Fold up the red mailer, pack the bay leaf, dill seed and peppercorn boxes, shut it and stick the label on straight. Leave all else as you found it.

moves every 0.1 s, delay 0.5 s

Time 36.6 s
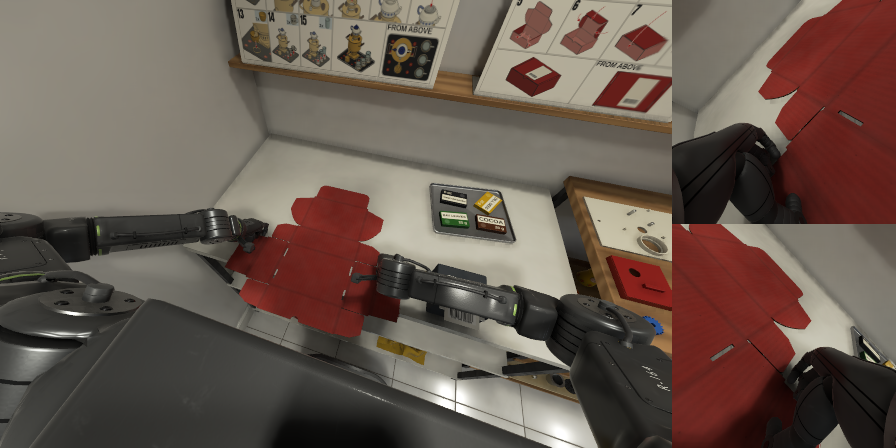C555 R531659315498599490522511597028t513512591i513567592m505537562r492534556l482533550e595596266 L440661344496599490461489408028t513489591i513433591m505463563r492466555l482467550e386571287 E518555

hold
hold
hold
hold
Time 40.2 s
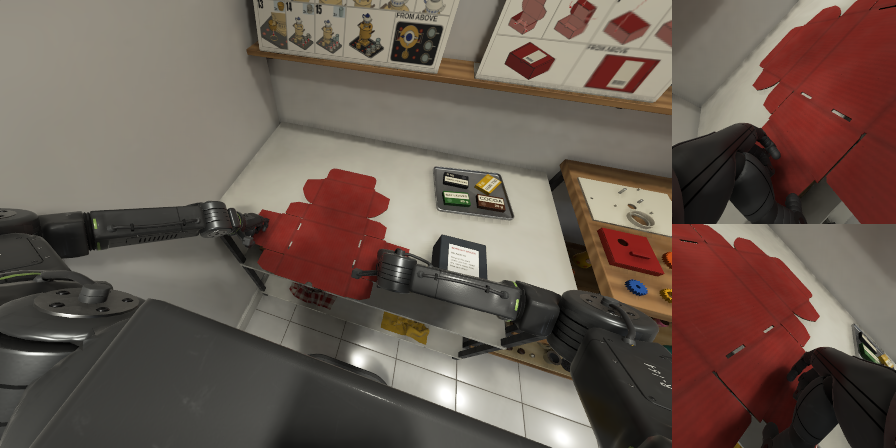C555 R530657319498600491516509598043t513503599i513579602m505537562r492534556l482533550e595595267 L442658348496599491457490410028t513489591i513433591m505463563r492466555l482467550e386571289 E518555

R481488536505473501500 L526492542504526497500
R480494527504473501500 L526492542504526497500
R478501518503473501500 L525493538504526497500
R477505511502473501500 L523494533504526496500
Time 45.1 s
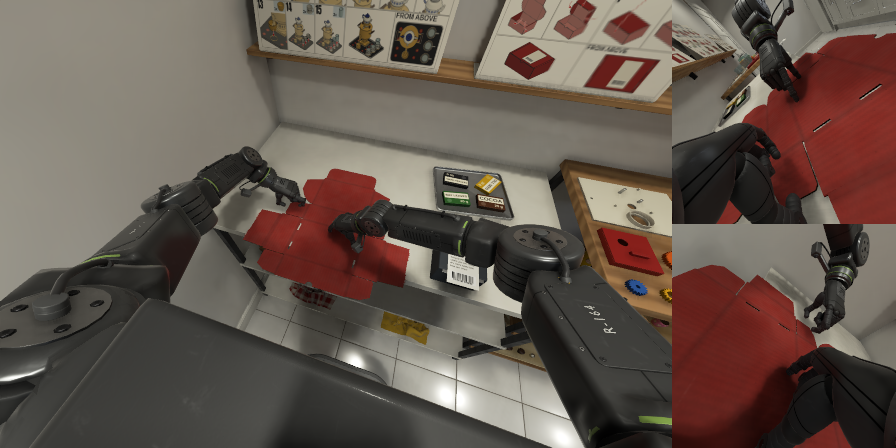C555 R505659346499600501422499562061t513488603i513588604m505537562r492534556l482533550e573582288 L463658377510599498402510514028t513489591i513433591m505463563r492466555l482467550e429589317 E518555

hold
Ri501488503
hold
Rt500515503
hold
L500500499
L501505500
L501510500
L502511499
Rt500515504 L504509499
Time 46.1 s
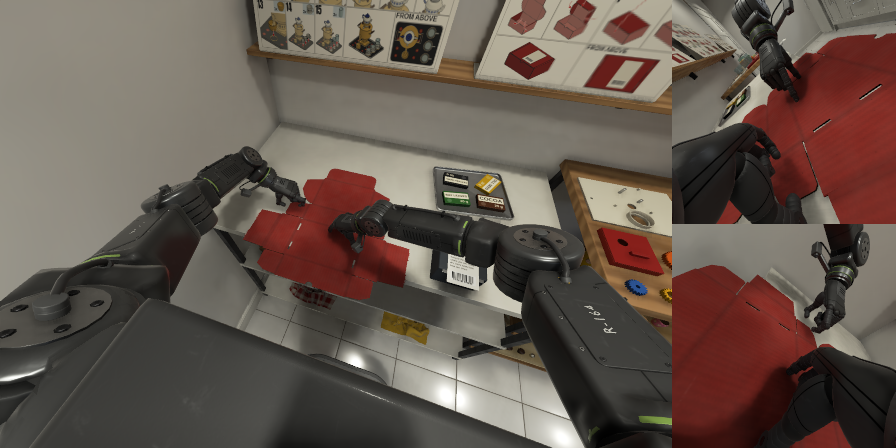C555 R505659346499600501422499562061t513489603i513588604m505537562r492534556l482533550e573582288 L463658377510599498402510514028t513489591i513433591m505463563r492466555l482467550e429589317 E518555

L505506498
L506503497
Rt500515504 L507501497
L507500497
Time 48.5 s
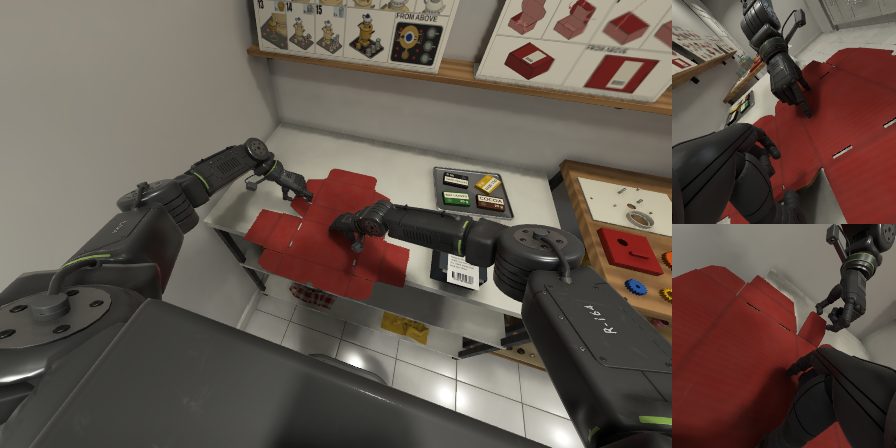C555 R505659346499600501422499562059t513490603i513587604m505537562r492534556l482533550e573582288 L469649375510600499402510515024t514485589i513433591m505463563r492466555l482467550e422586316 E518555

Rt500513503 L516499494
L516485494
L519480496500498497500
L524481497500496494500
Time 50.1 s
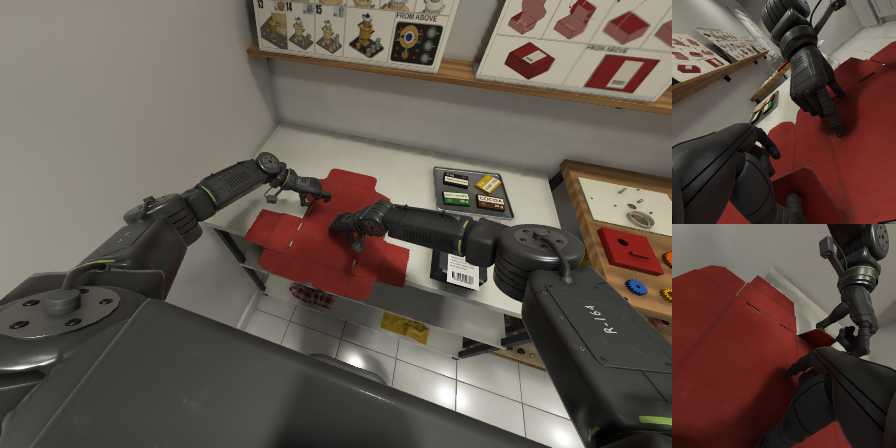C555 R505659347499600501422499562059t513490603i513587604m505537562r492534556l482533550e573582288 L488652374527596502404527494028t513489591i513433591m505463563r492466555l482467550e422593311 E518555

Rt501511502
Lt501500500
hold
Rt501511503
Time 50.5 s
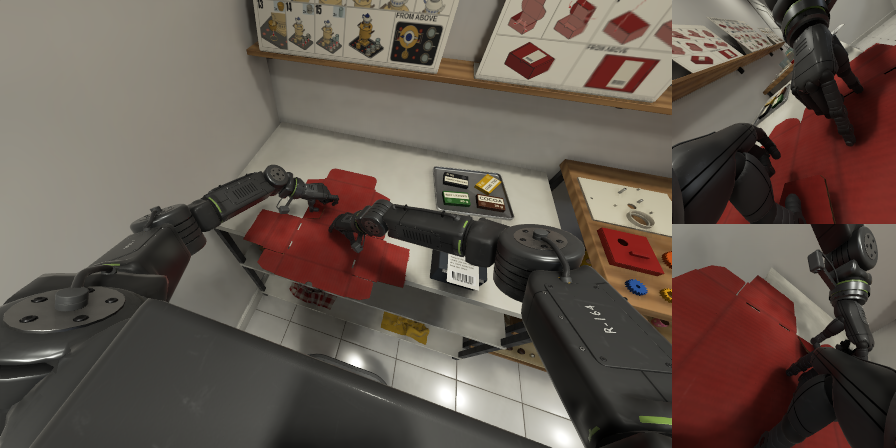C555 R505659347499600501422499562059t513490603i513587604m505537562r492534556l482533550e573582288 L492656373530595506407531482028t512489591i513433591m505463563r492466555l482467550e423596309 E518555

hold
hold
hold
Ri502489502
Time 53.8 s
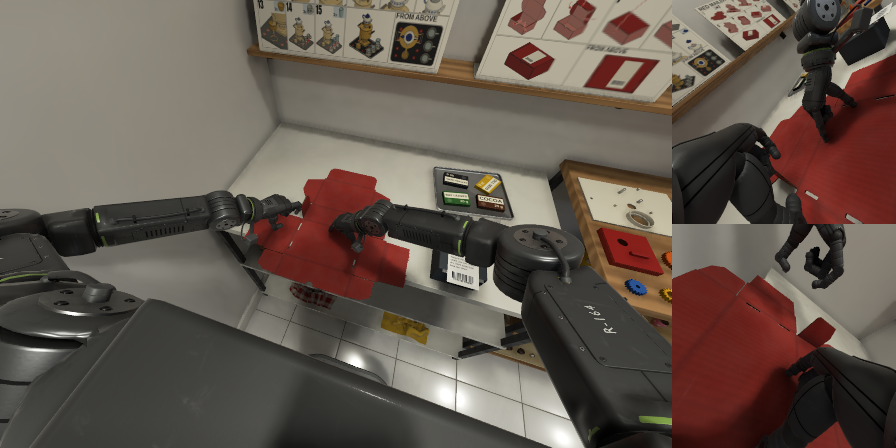C555 R505659347499600501422499562059t512490603i513587605m505537562r492534556l482533550e573582288 L467641347522596520426530440028t513489591i513433591m505463563r492466555l482467550e385574284 E518555

L503541456507490495500
Rt501508502 L505542469505494497500
L506538481
L505530490
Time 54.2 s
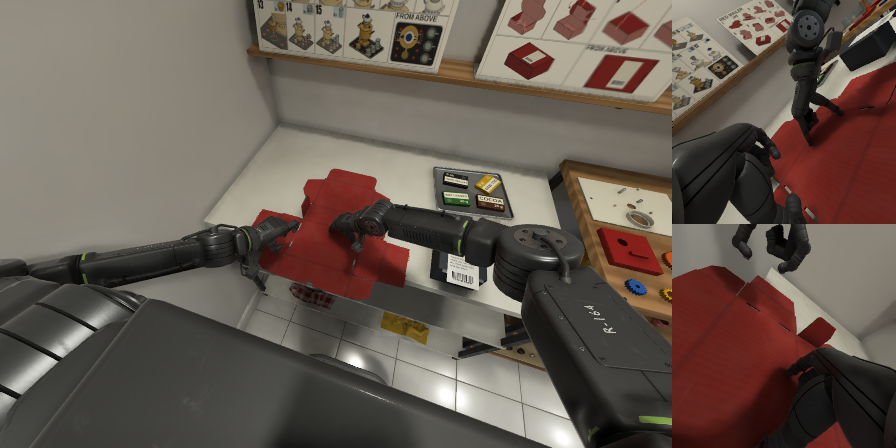C555 R505659347499600501422499562059t513490603i513587605m505537562r492534556l482533550e573582288 L468645332528592528437539433028t513489591i513433591m505463563r492466555l482467550e384587263 E518555

L504520499501500500500
Rt502508502i502489502 L505510509
L506501516500500501500
Rt502507502 L506491516498500502500
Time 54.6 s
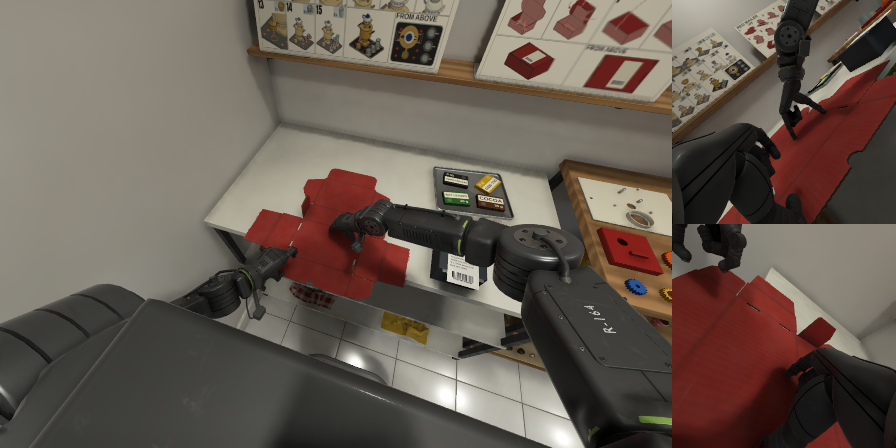C555 R505659347499600501422499562059t512490603i512587605m505537562r492534556l482533550e573582288 L468656320530588538446548431028t513489591i513433591m505463563r492466555l482467550e394601239 E518555

L505482513496500503500
L504475511494500504500
Rt502507501 L504474509494500504500
L503481506
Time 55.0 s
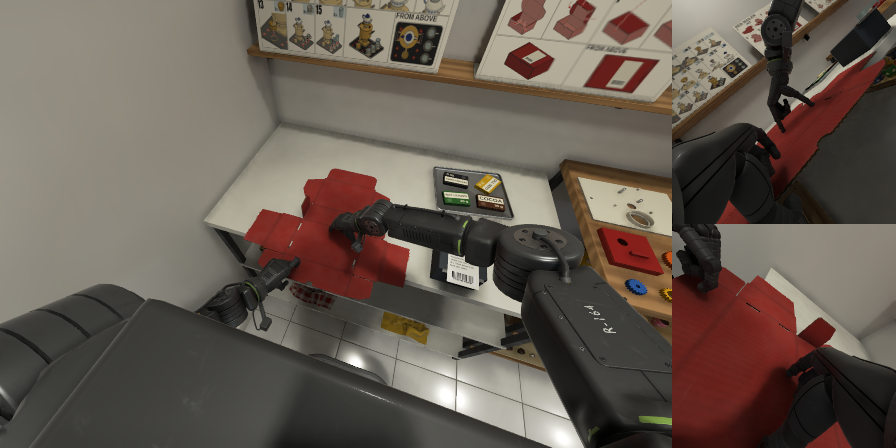C555 R505659347499600501422499562060t512489603i513586605m505537562r492534556l482533550e573582288 L470662319530587539446549431028t513489591i513433591m505463563r492466555l482467550e398605238 E518555

Rt502506501 Lt499498499
Lt499497499
Ri502489503 L501497500499500501500t499497498
Rt501504500 Lt499497498
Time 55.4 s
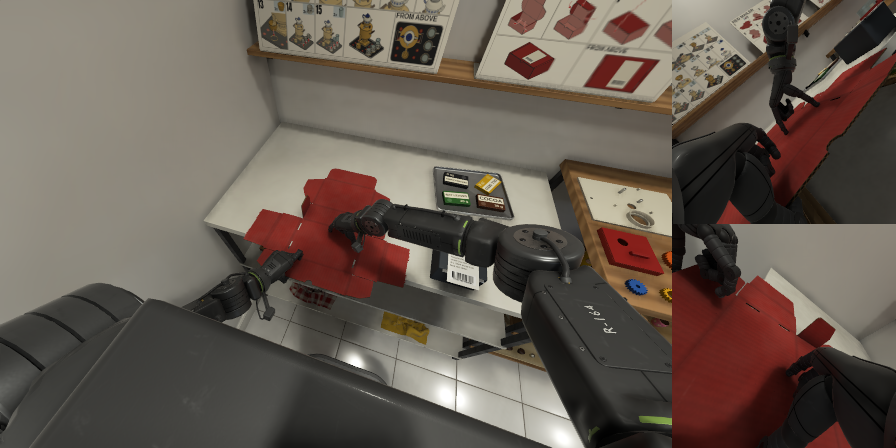C555 R505659347499600501422499562060t512489603i513586604m505537562r492534556l482533550e573582288 L471658323527590535445545429030t514491591i513433591m505463563r492466555l482467550e392601249 E518555

L501498500t499497498
Rt502504500
hold
hold
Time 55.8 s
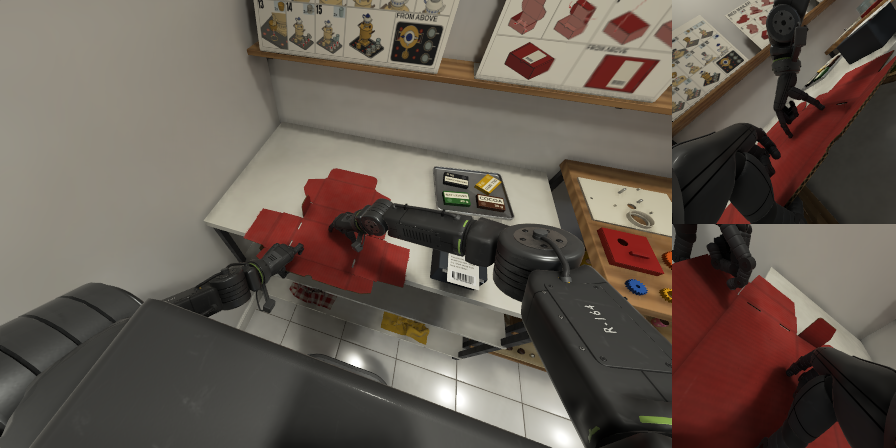C555 R505659347500600500422499562060t513489603i513586604m505537562r492534556l482533550e573582288 L471654324525591533444541428030t513491591i513433591m505463563r492466555l482467550e390599252 E518555

hold
hold
R501509497t502505501 L504488508499498501500t499500499i500498500
Ri503489502 L506478516497497502500t500506505i499492507
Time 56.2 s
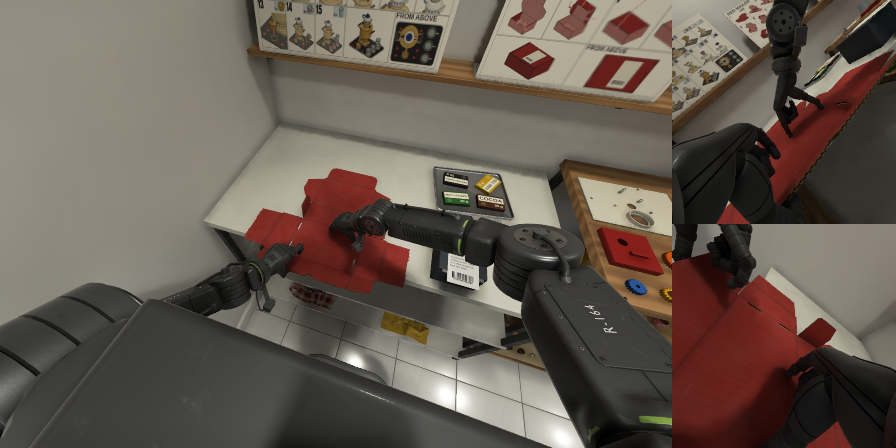C555 R505659347500600501422499562060t513489602i513586605m505537562r492534556l482533550e573582288 L471654324525591532444541428028t513489591i513433591m505463563r492466555l482467550e390599253 E518555

R501510497 L510472526496495503500t500512512i500487513
R501511497 L512473533495495504500t498516513i500484512e501492549
R501512497t502505502 L513479537495495504500t497510508i501489506
L513486539495495504500t498499503
R502512497499499499500 L513495539495495504500i500499500
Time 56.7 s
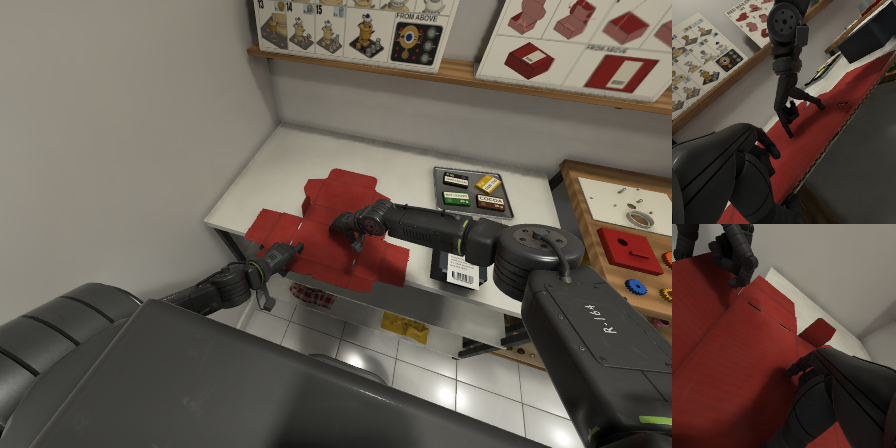C555 R505659347500600501422499562060t513489602i513586605m505537562r492534556l482533550e573582288 L472652326524592532445540427031t513491592i513430593m505463563r492466555l482467550e390598255 E518555

Rt502505501 L513501538495495503500t501489503
Rt502504500 L512506533496496502500t501491502
Rt501504500 L510508528496497502500t501490503
L508509523497497501500t501488503
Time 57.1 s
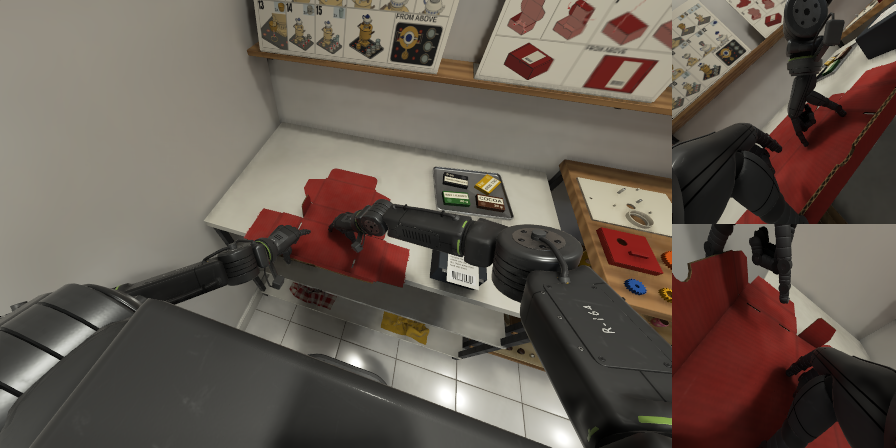C555 R505659348499600501422499562059t513489603i513586604m505537562r492534556l482533550e573582289 L475645336519594528448534422063t511514602i513413605m505463563r492466555l482467550e391597269 E518555

Rt503504501 L507509518498498501500t502488503
Rt502504501 L506508515
L505507512t502488502
L504507509
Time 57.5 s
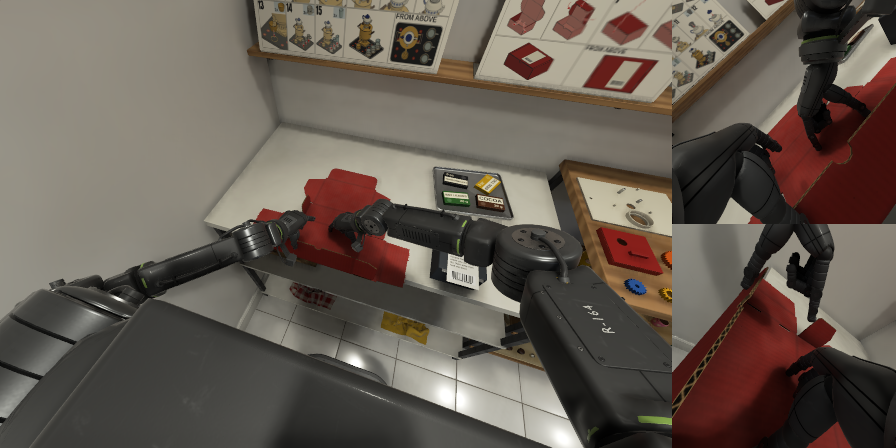C555 R505659348499600501421499562059t513489602i513586604m505537562r492534556l482533550e572582289 L478646346514596524451528418060t511511603i513413604m505463563r492466555l482467550e397600278 E518555

L504508508t502487503
L504508507t501488502
L504509507t501488502
L503510506t501489502
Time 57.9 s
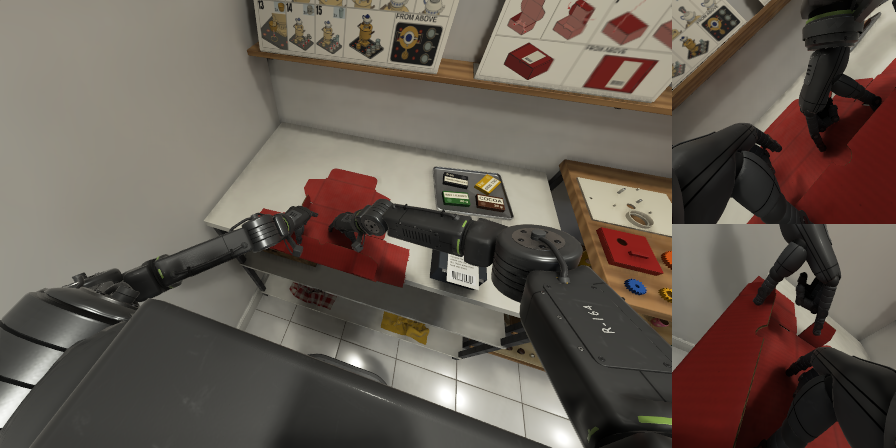C555 R505659348499600501421499562060t514489602i513586604m505537562r492534556l482533550e573582289 L480648350513597522452526416061t512512603i513413604m505463563r492466555l482467550e400603281 E518555

L503510506
Rt503504500i503489503 Lt500491501
L503510507t500492501
hold
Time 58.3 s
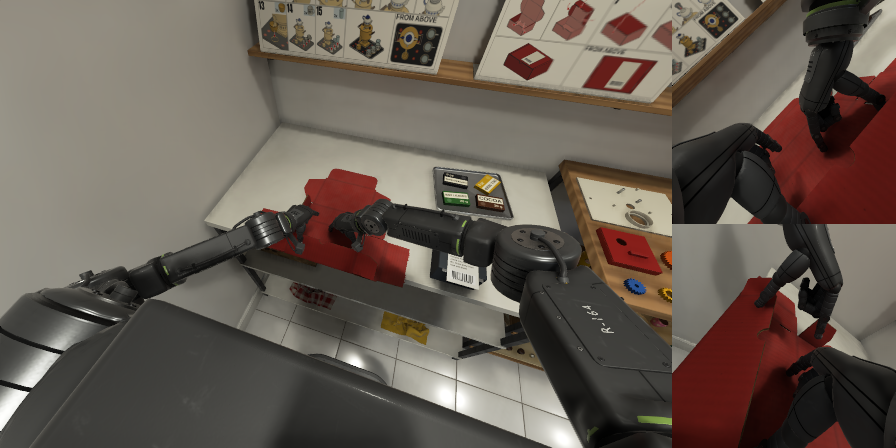C555 R505659348500600501422499562059t513489602i513586604m505537562r492534556l482533550e572582289 L480649352512597521452525416062t513513602i513413604m505463563r492466555l482467550e401603282 E518555

Rt503504501
L502509506
R501512498i504488503 Lt501489502
hold
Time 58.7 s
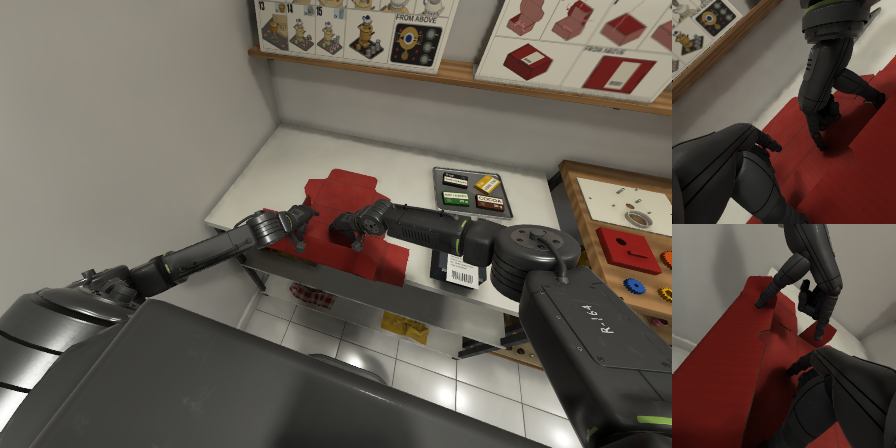C555 R505659348500600501422499562059t513490602i512587604m505537562r492534556l482533550e572582289 L480650352512597520451523416063t512514602i513413604m505463563r492466555l482467550e402603283 E518555

Lt500488503
Lt500488503
Lt500487503
Rt503504501 Lt500486504
Lt500485504
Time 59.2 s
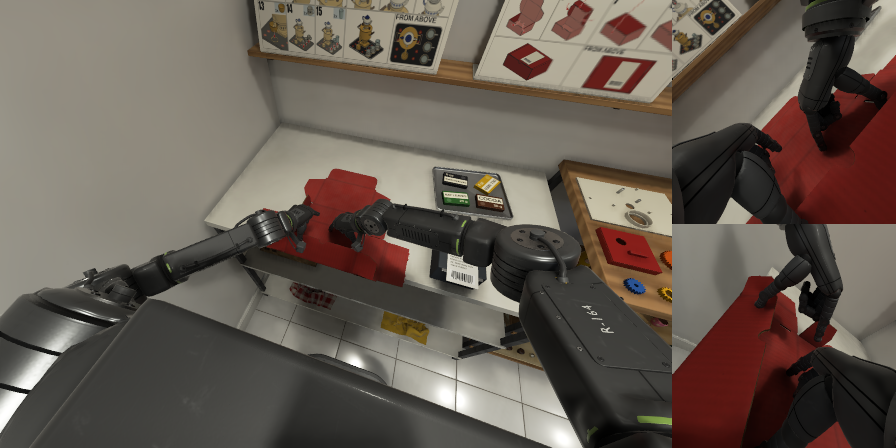C555 R505659348500600501422499562059t513490602i512587604m505537562r492534556l482533550e572582289 L480650353511597520451523416064t513515601i513413604m505463563r492466555l482467550e402603284 E518555

Lt500484504
Lt500483504
Lt500482505
hold
L502510506
L502512506t500481505
L502513505t500480505
L501513505
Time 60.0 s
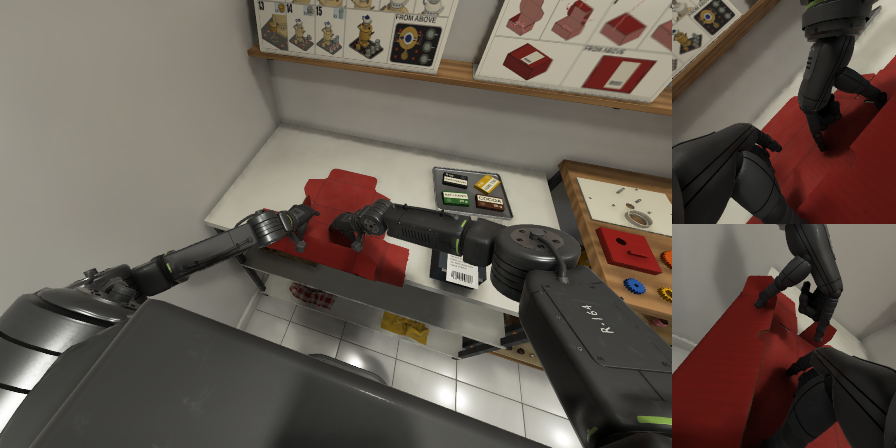C555 R505659348500600501422499562059t513490602i513587604m505537562r492534556l482533550e572582289 L480650353511597520451523416064t512515601i513413604m505463563r492466555l482467550e402603284 E518555

L501513505
hold
hold
L501513506t501482504
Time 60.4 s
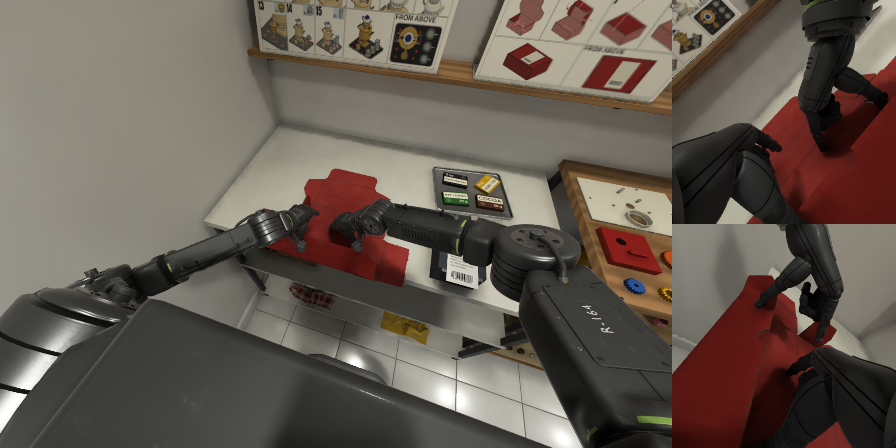C555 R505659348500600501422500562059t513490602i513587604m505537562r492534556l482533550e572582289 L481650353511597520451523416066t512517601i513413604m505463563r492466555l482467550e402604284 E518555

Lt501483504
hold
Lt501484504
hold
Lt500485503
hold
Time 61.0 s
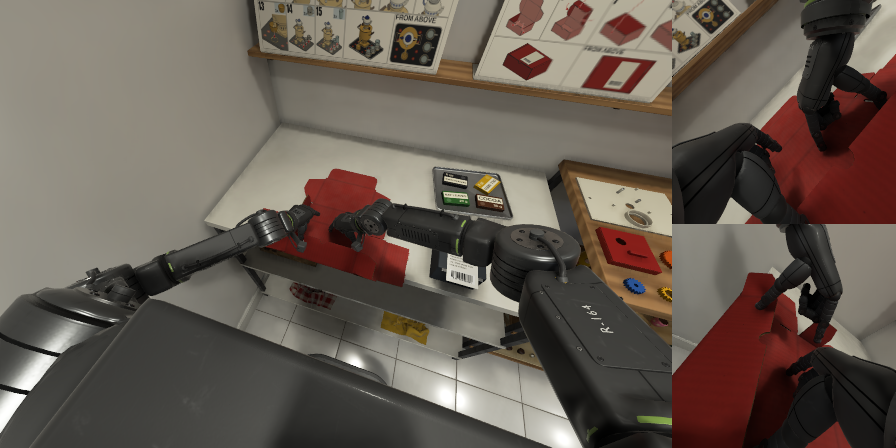C554 R505659348500600501422500562058t513491603i513587604m505537562r492534556l482533550e572582290 L481651353511597519451522416064t512515601i513413604m505463563r492466555l482467550e402604284 E518555

Lt500486503
Lt500487503
L502513507t500488502
Lt500489502
Lt500489502
hold
Lt500489502
hold
Lt500489502
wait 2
Lt500488503
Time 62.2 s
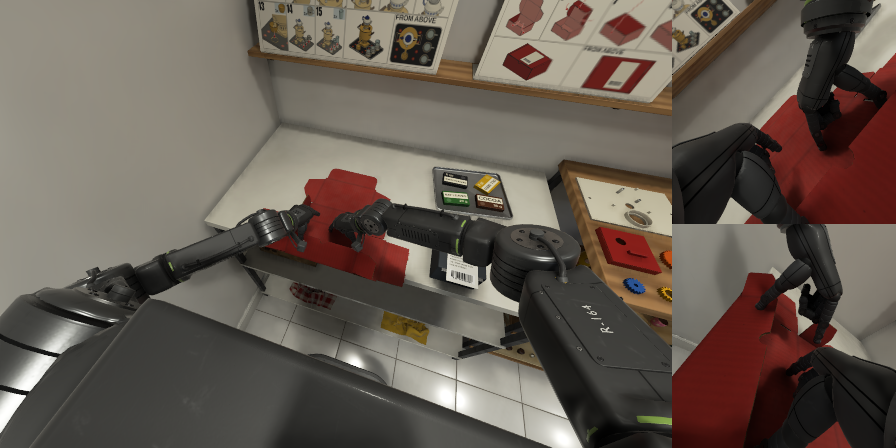C554 R505659348500600501421500562058t513491603i513587604m505537562r492534556l482533550e572582290 L481651353511598519451522415065t512515601i513413604m505463563r492466555l482467550e403604284 E518555

hold
Lt500487504
Lt500486504
Lt500485504
Lt500483505
Rt503503500
L500508503t500483505
L499498500t501482505
L498491496t501481505
Rt503503501 L498486494
L498484491504501497500
L497484487504502497500t500489502
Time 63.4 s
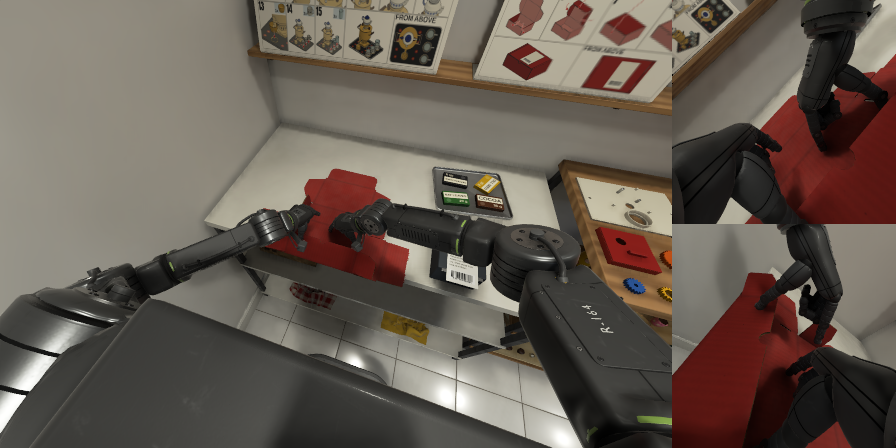C555 R505659348500600501421500562058t513491602i513587604m505537562r492534556l482533550e572582290 L481651353511597519451522416066t512517600i513413604m505463563r492466555l482467550e403604284 E518555

Ri501490502 L495486482505503497500t500495501
R501512496 L494488478505504497500t500499500
R501511496 L492488476t500502499
R501510497 L491486477503503498500e480481488
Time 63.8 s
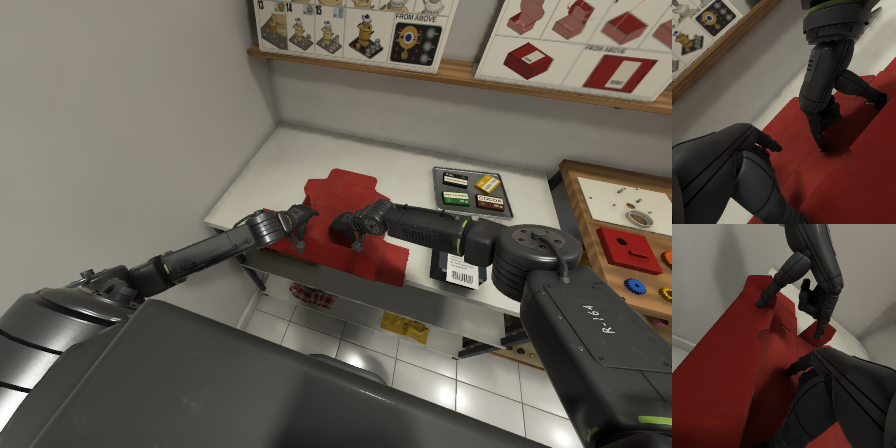C555 R505659348499600501421499562059t514489602i514586605m505537562r492534556l482533550e573582289 L480648351512597521452524416057t512508604i513413604m505463563r492466555l482467550e400602281 E518555

R501509497i501490502 L486483477502504499500
L477480474501506500500
R501508497 L466482472499510502500t500502500
L457489472497514504500t500503500
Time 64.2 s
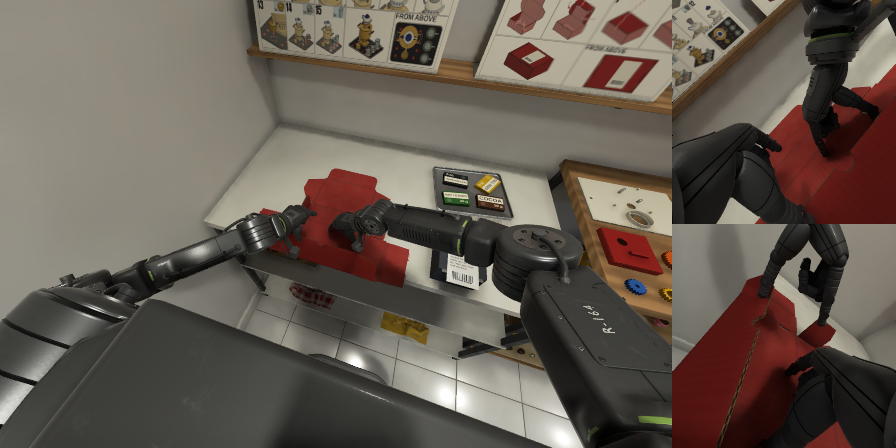C555 R505659347499600501421499562059t514489602i514585605m505537562r492534556l482533550e573582288 L478643345515596525450529419052t513503605i513413604m505463563r492466555l482467550e395599277 E518555

L456497474495517506500t500504500e476392527
L460503477493518506500e493388544
Re497503499 L463506479492518506500e505402543
Ri501491502 L463508481492517507500
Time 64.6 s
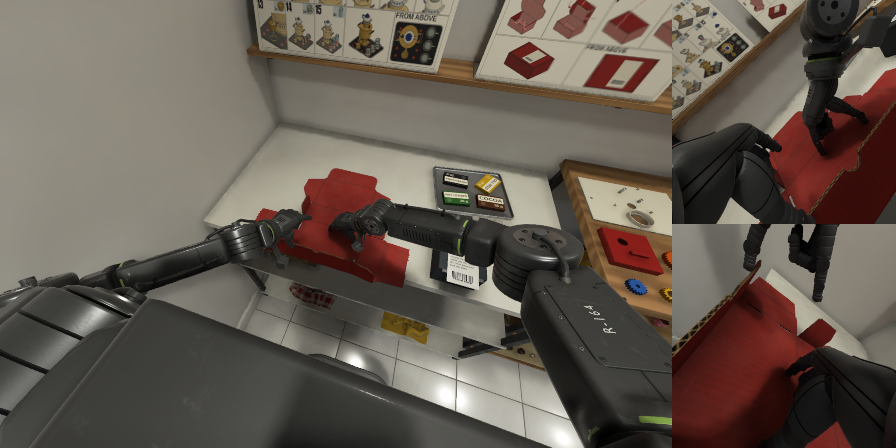C555 R505659347499600501421499562059t514489602i514585605m505537562r492534556l482533550e573582288 L473638338517595527447532421054t513505604i513413604m505463563r492466555l482467550e386587274 E518555

L460508482492517507500
L457508482493516508500
L457508483493515508500
L461508485494513507500
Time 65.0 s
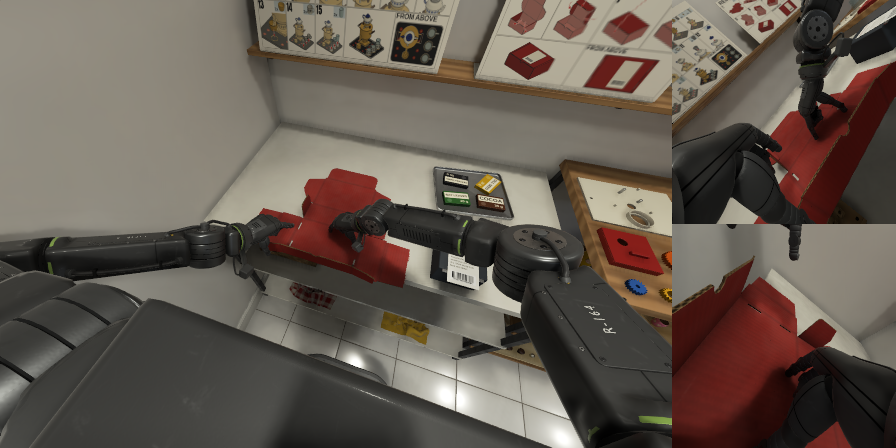C555 R505659347499600501421499562058t514490602i513585605m505537562r492534556l482533550e573582288 L460636331516596521434526430058t513509604i513413604m505463563r492466555l482467550e381556282 E518555

L470507488495510506500
L482505492497507504500
Ri500490502 L491503495498504502500
Rt502503500
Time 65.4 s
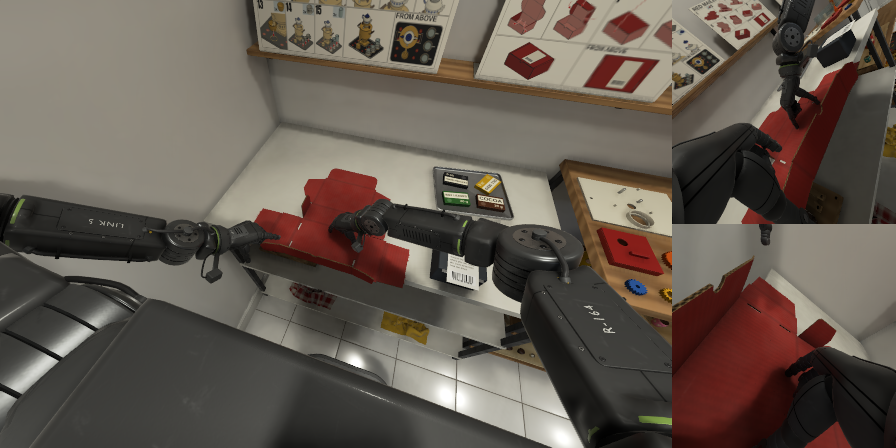C555 R505659347499600501421499561058t514490602i513585605m505537562r492534556l482533550e573582288 L449639325513599511421517442058t513509604i513413604m505463563r492466555l482467550e381544282 E518555

hold
hold
hold
hold
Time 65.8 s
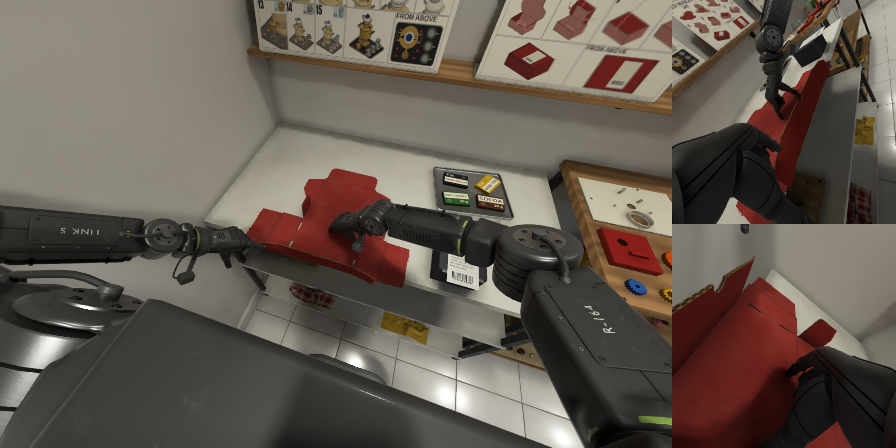C555 R505659347499600501421499561058t514490602i513585605m505537562r492534556l482533550e573582288 L440640321508600505414510450058t513509604i513413604m505463563r492466555l482467550e379545276 E518555

Rt502504501 L501500500
hold
hold
Ri501491502
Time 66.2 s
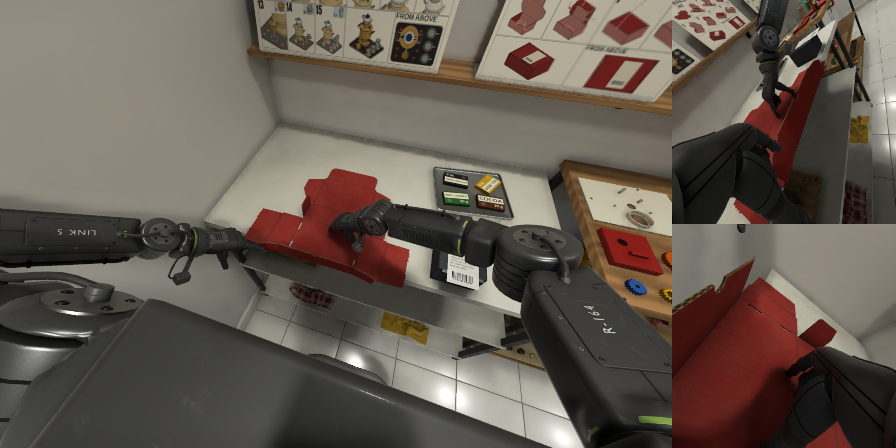C555 R505659347499600501421499561058t514490602i513585605m505537562r492534556l482533550e573582288 L439641321508600505414509450058t513509604i513413604m505463563r492466555l482467550e378545275 E518555

hold
hold
hold
hold
hold
hold
hold
hold
hold
hold
hold
hold
Ri501490502
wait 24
Ri502491502
hold
hold
hold
L500506504
L499514507500501500500
L498525510
Ri501490502 L497532510
L497531508
L498525506
L498515510
L498507517
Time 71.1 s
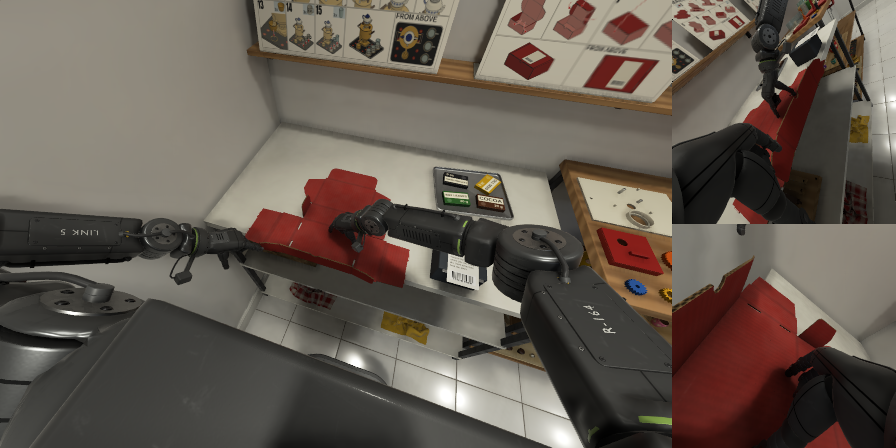C555 R505659347499600501421499562058t514490602i513585605m505537562r492534556l482533550e573582288 L439643322508600505413509451058t513509604i513413604m505463563r492466555l482467550e378548277 E518555

L501501526
L506498532
L512497532
L518497530
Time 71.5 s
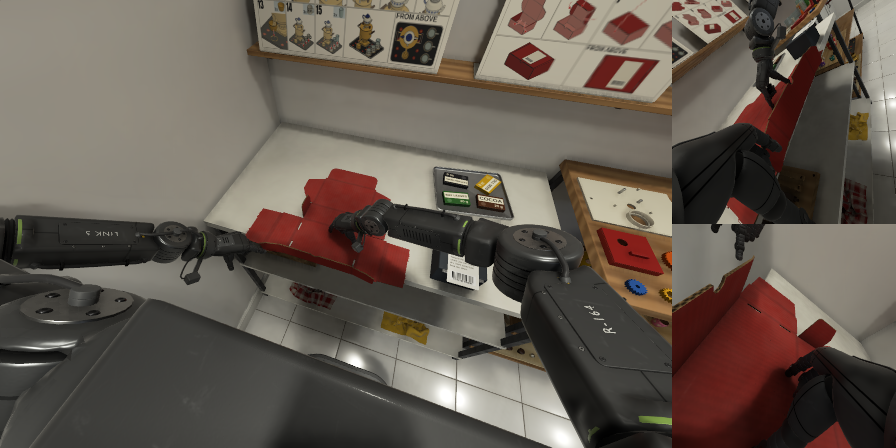C555 R505659347499600501421499562058t514490602i513585605m505537562r492534556l482533550e573582288 L439652325508600504413509451058t513509604i513413604m505463563r492466555l482467550e379555279 E518555

Ri500491502 L524498525
L528498521500501500500
L531497514501502500500
L532497508501504500500i499497499
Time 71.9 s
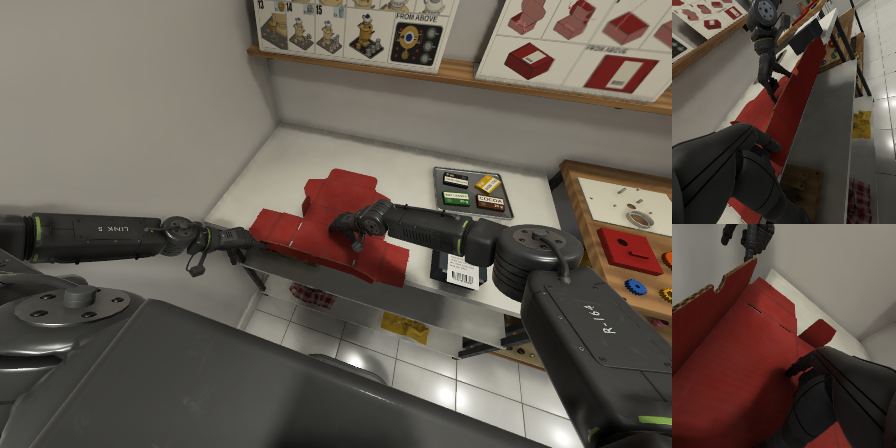C555 R505659347499600501421499562058t514490602i513585605m505537562r492534556l482533550e573582288 L439653332508600504413509452058t513509604i513413605m505463563r492466555l482467550e381559283 E518555

L532497501501504500500e509506515
L531498494500505500500i500496499
L528498488500505500500
L525497482500505500500i501496499
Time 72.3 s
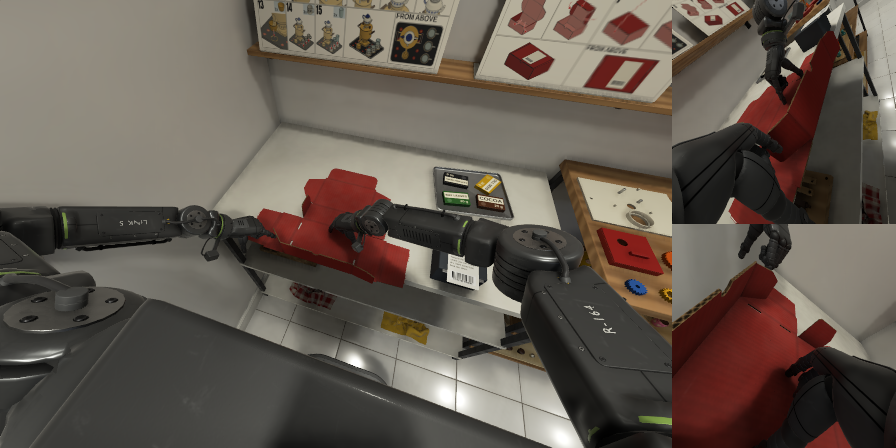C555 R505659347499600501421499561058t514490602i513585605m505537562r492534556l482533550e573582288 L446652340508600504413509452057t513509604i513415605m505463563r492466555l482467550e384564288 E518555

L520498478500504500500
Ri501491502 L516498475500504500500
L512500472
L508501471i501500500e495505488
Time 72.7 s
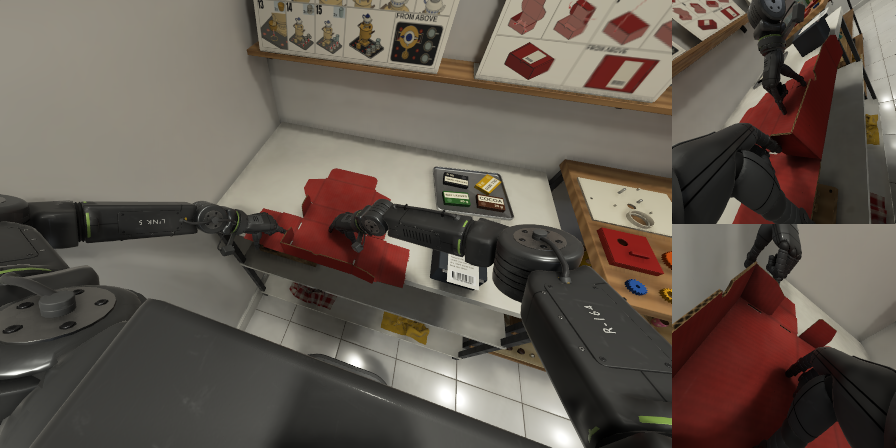C555 R505659347499600501421499561058t514490602i513585605m505537562r492534556l482533550e573582288 L455651340508600504411509456058t513509604i512413605m505463563r492466555l482467550e386565292 E518555

L505503472
L501504476i501501500
L500503483e494513480
L500502490500500500500i500501500e496508487
